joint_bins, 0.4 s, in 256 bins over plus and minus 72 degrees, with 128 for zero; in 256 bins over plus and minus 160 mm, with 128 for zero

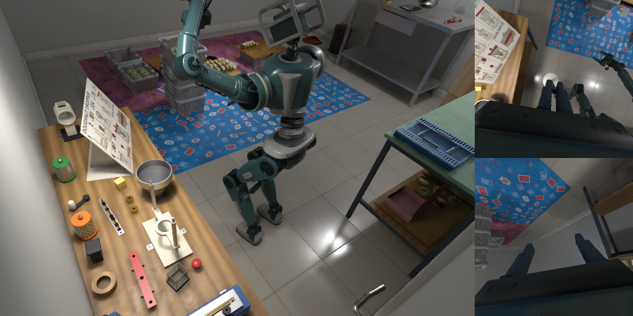R joints 23 38 -46 80 -116 29 155, 542 -187 681, 57 48 -66, -65 76 0, 80. L joints 154 59 -100 103 -57 109 39, 344 279 1278, 33 -7 -94, -19 -98 1, 9. Torso joints 361. Base. Camera -654 1091 1790, 47 -56 -68, -71 -70 8

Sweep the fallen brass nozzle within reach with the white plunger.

128 128 128 128 128 128 128 186 128 128 128 128 128 128 128 1 128 134 84 117
